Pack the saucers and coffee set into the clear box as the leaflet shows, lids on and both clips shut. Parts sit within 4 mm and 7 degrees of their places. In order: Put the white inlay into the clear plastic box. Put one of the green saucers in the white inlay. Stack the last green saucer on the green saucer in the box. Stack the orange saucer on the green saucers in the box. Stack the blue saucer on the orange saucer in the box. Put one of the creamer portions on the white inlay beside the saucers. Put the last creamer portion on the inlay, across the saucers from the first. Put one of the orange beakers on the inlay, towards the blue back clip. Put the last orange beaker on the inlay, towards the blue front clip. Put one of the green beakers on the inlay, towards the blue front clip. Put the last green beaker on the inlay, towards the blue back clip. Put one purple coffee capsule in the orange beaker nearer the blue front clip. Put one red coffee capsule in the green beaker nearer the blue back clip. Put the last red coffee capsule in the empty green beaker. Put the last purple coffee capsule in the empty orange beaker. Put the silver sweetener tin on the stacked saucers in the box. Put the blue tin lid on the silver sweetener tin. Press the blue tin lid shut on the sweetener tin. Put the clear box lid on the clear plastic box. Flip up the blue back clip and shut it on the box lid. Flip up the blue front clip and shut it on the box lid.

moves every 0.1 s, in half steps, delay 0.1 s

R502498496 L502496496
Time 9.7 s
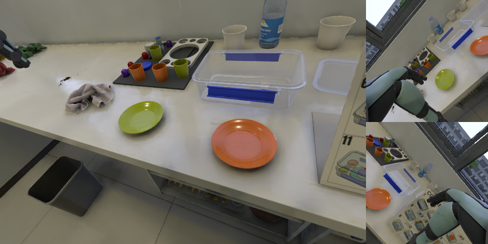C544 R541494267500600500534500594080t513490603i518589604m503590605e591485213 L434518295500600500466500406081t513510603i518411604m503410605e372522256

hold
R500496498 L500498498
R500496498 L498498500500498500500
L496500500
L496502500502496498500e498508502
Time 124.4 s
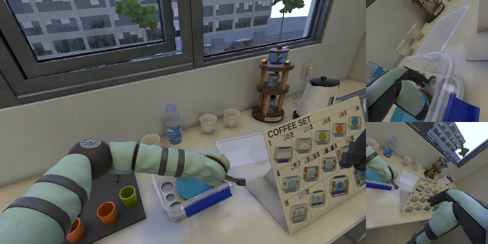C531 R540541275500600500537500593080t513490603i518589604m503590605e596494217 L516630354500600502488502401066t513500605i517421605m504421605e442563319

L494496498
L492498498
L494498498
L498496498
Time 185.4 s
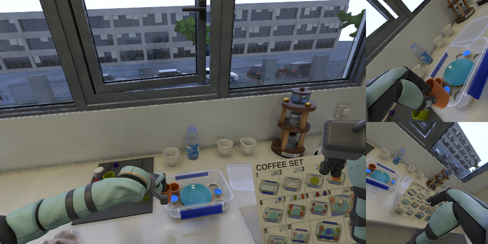C526 R545546288500600500538500593080t513490603i518589604m503590605e598497223 L475620358508599513478515404000t513468604i517457605m503456605e397587302

L500496498
hold
B502503500
B509513499
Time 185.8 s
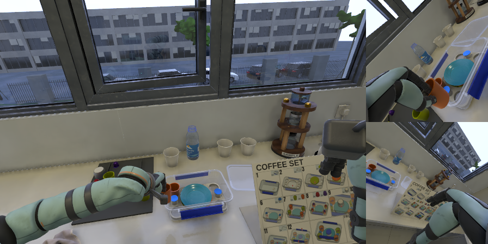C526 R545546288500600500538500593080t513490603i518589604m503590605e598497224 L475619358508599513478515404000t513468604i517457605m503456605e396587302

B518526498
B526536498
B530541497
B530541497
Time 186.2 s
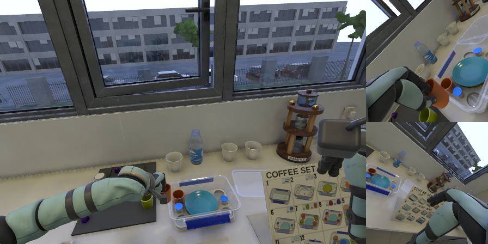C526 R545547288500600500538500593080t513490603i518589604m503590605e598497225 L475620358508599513478515404000t513468604i517457605m503456605e397587302

B525536497
B518525498
B508512499
Li500507497
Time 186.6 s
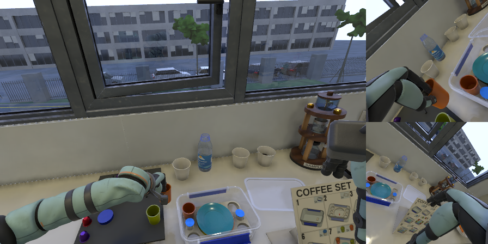C526 R546546286501600499538500593080t513490603i518589604m503590605e601497220 L476620356509599513478514403000t513468604i517457605m503456605e399587299

hold
hold
hold
hold
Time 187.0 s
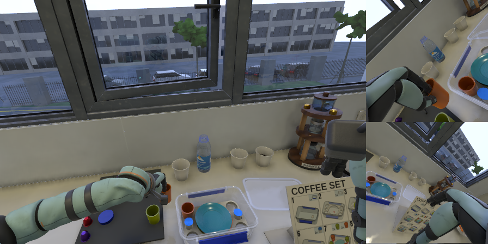C526 R545546288500600500538500593080t513490603i518589604m503590605e598497225 L475619358508599513478515404000t513468604i518457605m503456605e396588303

hold
hold
hold
hold
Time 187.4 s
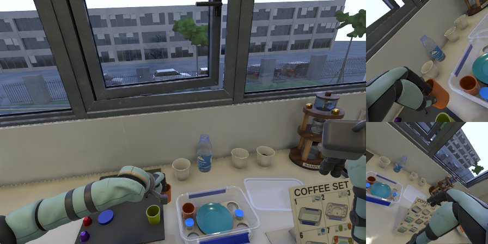C526 R545546288500600500538500593080t513490603i518589604m503590605e598497223 L475620358509599513478515404000t513468604i518456605m503456605e397587301

L522498493500508500500
L542502490502518500500
L561502485502526498500
L575502483502532498500
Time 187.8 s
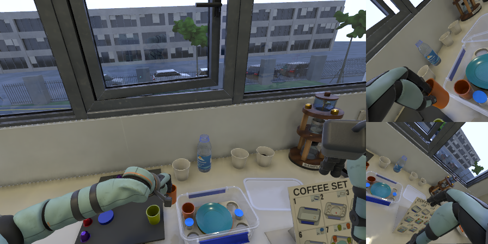C526 R545547288500600500538500593080t513490603i518589604m503590605e598497223 L483620356510599513467516407000t513468604i518456605m503456605e401590304

L581502480504534498500
L583502478504534498500
L581502478502534498500
L581502480502534498500
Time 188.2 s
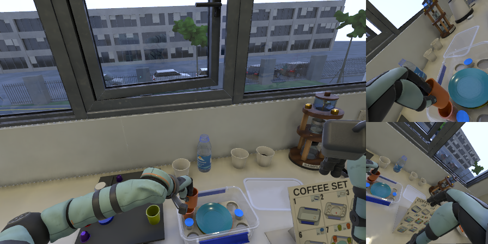C526 R545546288500600500538500593080t513490603i518589604m503590605e598497223 L502622353514598512444518419000t513468604i518456605m503456605e411594309

L581502480502534496500
L579504481502534496500
L579504481502534498500
L581502480504534498500
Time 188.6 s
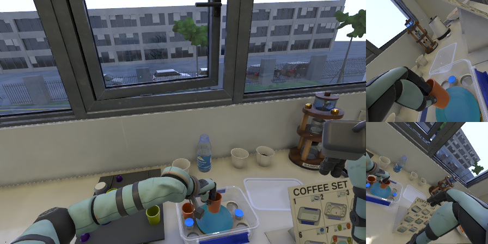C526 R545546288500600500538500593080t513490603i518589604m503590605e598497223 L520623350518598509425520436000t513468604i518456605m503456605e424595313

L581502480504534496500
L575502481502532496500
L561500485502526498500
L544498490502518498500
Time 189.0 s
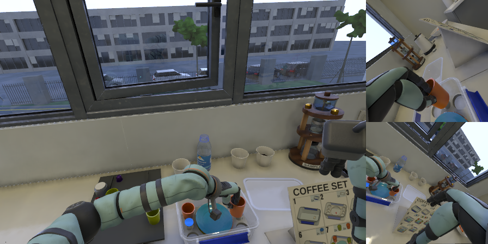C526 R545546288500600500538500593080t513490603i518589604m503590605e598497223 L536624347521597506413522456000t513468604i518456605m503456605e436595316

L522498493
L504498496500502500500
hold
L498496498
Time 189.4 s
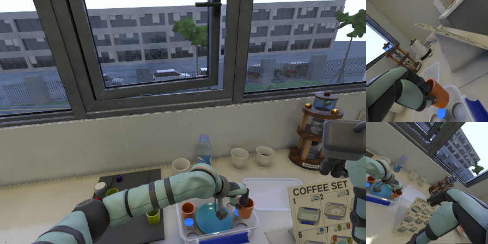C526 R545546287500600500538500593080t513490603i518589604m503590605e598497223 L539625347522597505411522460000t513468604i518456605m503456605e438595316

hold
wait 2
L498498500
hold
hold
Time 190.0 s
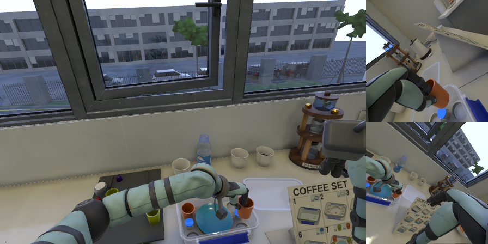C526 R545546287500600500538500593080t513490603i518589604m503590605e598497223 L539625347522597505411522459000t513468604i518456605m503456605e438595316

hold
L500504496506500496500
L500512492512500493500
L500532492514500493500
L500554494512500493500m500505497
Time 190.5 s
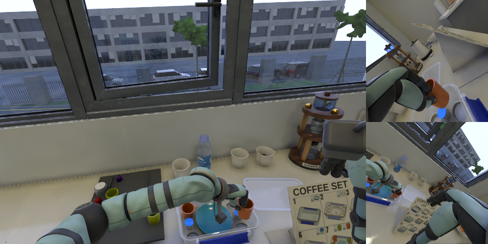C526 R545546287500600500538500593080t513490603i518589604m503590605e598497223 L540627346525596511412527461000t513468604i518456605m503456605e437599313

L500566496
L500566496
L500552498
L500536498
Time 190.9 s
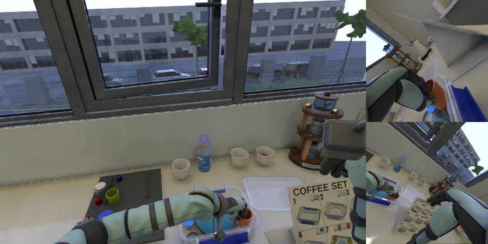C526 R545546288500600500538500593080t513490603i518589604m503590605e598497223 L540642346527595514413530462000t513468604i518456605m503456605e438606309

L498528498
L498522496
L498512498
hold
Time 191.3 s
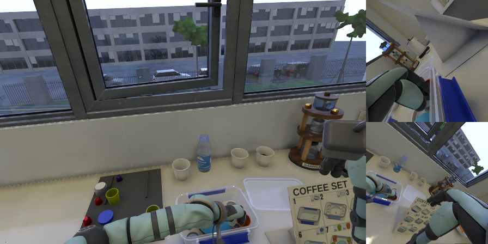C526 R545546288500600500538500593080t513490603i518589604m503590605e598497223 L540648346527595514413530462000t513468604i518456605m503457605e438608308

hold
L500496498
Lt500491497i500506498m501503499
Lt500497499i500502499m500501499
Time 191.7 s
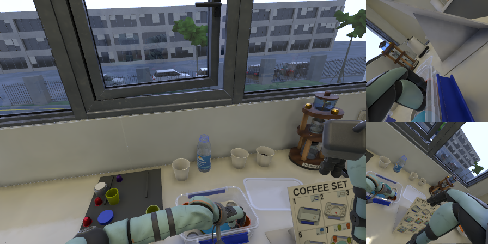C526 R545547288500600500538500593080t513490603i518589604m503590605e598497223 L540649346527595514413530462000t513468604i518456605m503457605e438608307

Lt500501500i500499500m500499500
Lt500501500
Lt500502500i500498500m500498500
Lt500502500i500498500m500498500
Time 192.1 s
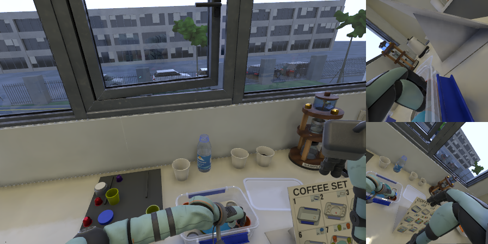C526 R545546288500600500538500593080t513490603i518589604m503590605e598497223 L540649346527595514413530462003t513470604i518455605m503455605e438608307

Lt500506500i500492500m500493500
Lt500506500i500492500m500492500
Lt500503500
Lt500501500
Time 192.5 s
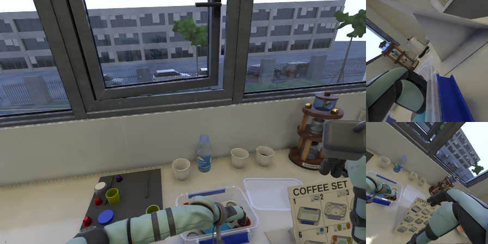C526 R545546288500600500538500593080t513490603i518589604m503590605e598497223 L540649346527595514413530462015t513475604i518447605m503448605e438608307

L500492498m501498500
L500470498
L496444498
L482422503498500502500
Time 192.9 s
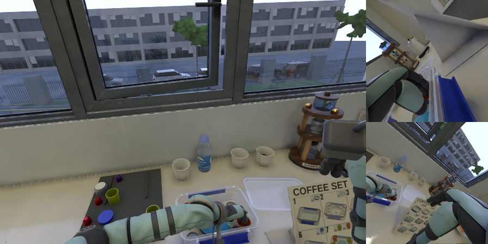C526 R545546288500600500538500593080t513490603i518589604m503590605e598497223 L540644346527595515413530462018t513476604i518446605m504445605e437606309

L466410509496500506500
L443420517496498508500
L423436523494498510500
L409454526493500512500
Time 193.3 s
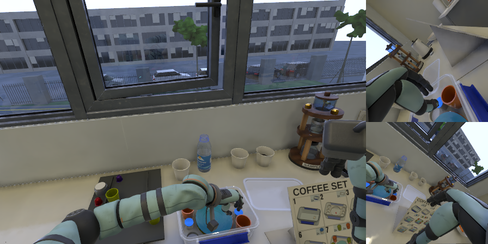C526 R545547288500600500538500593080t513490603i518589604m503590605e598497223 L530628348522597513412525460018t513476604i518446605m504445605e427595314

L401470528493500514500
L399482530493498516500
L399490530493498514500
L399500530493498514500
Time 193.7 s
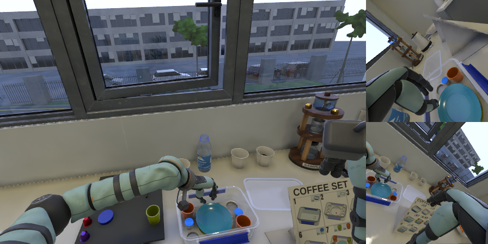C526 R545546288500600500538500593080t513490603i518589604m503590605e598497223 L508622354512599507410514459018t513476604i518446605m504445605e412584313

L401510530493498514500
L403522528493498514500
L407532528493498516500
L413546526493498516500
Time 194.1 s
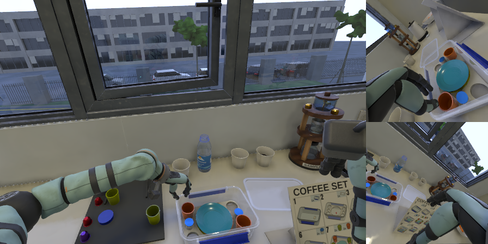C526 R545546288500600500538500593080t513490603i518589604m503590605e598497223 L486626360502600501410502457018t513476604i518446605m504445605e402579309

L423554523495498514500
L441548519497498512500
L460536510496500508500
L480520503
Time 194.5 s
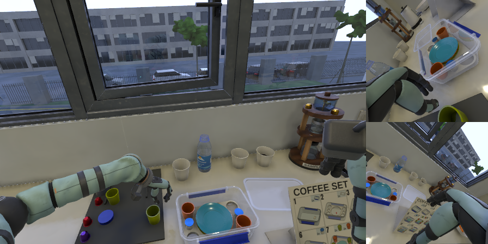C526 R545546288500600500538500593080t513490603i518589604m503590605e598497223 L470637364493600496411492456018t513476604i518446605m504445605e400581307

L496504498500500502500
hold
hold
hold
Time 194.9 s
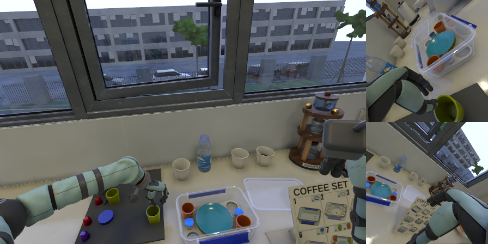C526 R545546288500600500538500593080t513490603i518589604m503590605e598497223 L468639364491600496411490456018t513476604i518446605m504445605e400581307

L500496498
L500508498t500502500i500498500m500498500
L500526500
L500536500
L502534498
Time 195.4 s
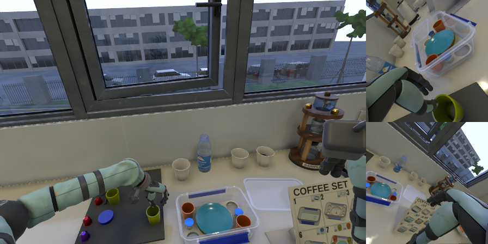C526 R545546288500600500538500593080t513490603i518589604m503590605e598497223 L468643365491600496411490456021t513477604i518444605m504443605e401584306

L500522496
L500508496
hold
hold
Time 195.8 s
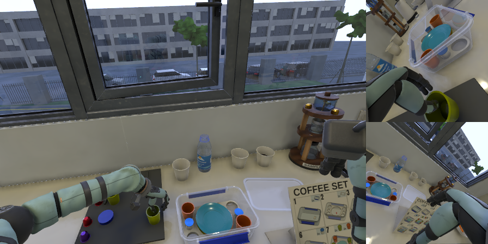C526 R545546288500600500538500593080t513490603i518589604m503590605e598497223 L468648364491600496411490456022t513478604i518444605m504443605e402586306

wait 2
Lt500498500i500503500m500502500
Lt500495500i500505500m500505500
Li500506500
Lt500496500i500506500m500505500
Lt500497500i500506500m500505500
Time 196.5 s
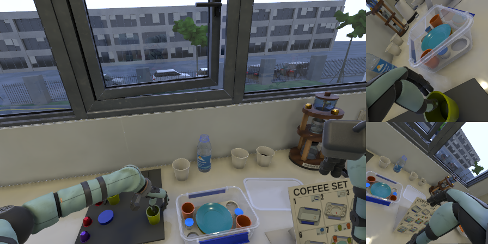C526 R545546288500600500538500593080t513490603i518589604m503590605e598497223 L468648364491600496411490456013t513473604i518449606m504448605e402586306

Lt500497500i500506500m500505500
Lt500496500i500506500m500505500
Lt500496500i500505499m500505500
Lt500496500i500504499m500505500
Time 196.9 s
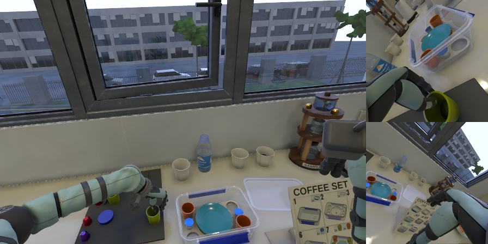C526 R545546288500600500538500593080t513490603i518589604m503590605e598497223 L468648364491600496411490456003t513470604i518455606m504453605e402586306

Lm500504500
Lt500496498i499504498m500500499
Lt501491496i499508497m500501498
L502492498t501487495i499510496m500502498
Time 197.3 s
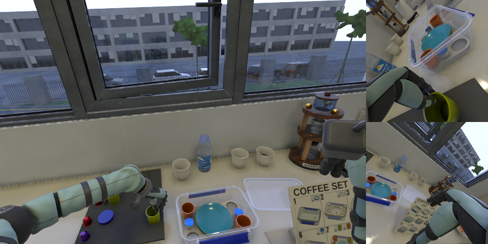C526 R545546288500600500538500593080t513490603i518589604m503590605e598497223 L468648364491600496411490456000t513468604i518457605m504456605e402586306

L504470498500498502500
L510444494t502489496
L523422483498500502500i498508497m500503498
L539410474496502500500
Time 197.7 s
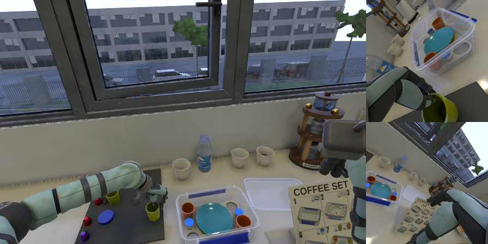C526 R545546288500600500538500593080t513490603i518589604m503590605e598497223 L470640364491599496411490455000t512467604i519459605m504456605e401580307

L551410470496502500500
L559418465496502502500
L568436459496504502500
L578458453494504502500
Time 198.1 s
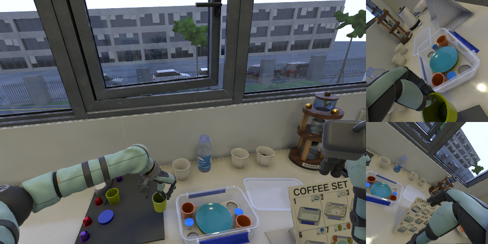C526 R545546288500600500538500593080t513490603i518589604m503590605e598497223 L482622358489599493410487457000t512467604i518458605m503456604e405573312

L584488448494502502500
L582514448496502502500
L566524457
L545522470498502500500
